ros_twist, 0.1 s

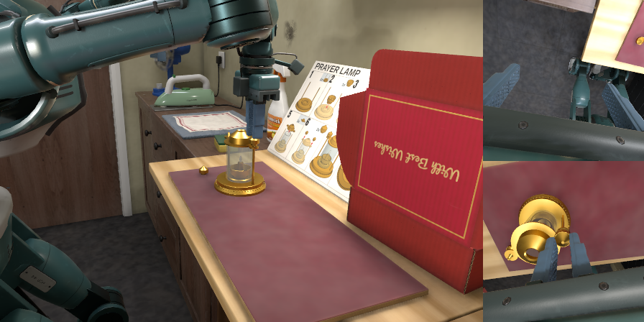R 488 -55 151, -1 0 -100, 8 -100 0, 17. L 358 322 280, 0 0 -100, 0 -100 0, 110. Base. Camera 169 -777 363, 35 87 -33, 93 -37 2

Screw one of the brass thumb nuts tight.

right_twist: {linear: {x: -0.005, y: 0.000, z: -0.010}, angular: {x: 0.03, y: 0.03, z: 2.07}}
right_gripper: {position: 0.017}
left_twist: {linear: {x: 0.000, y: 0.000, z: 0.000}, angular: {x: 0.00, y: 0.00, z: 0.00}}
left_gripper: {position: 0.110}
cmd_vel: {linear: {x: 0.000, y: 0.000}, angular: {z: 0.00}}
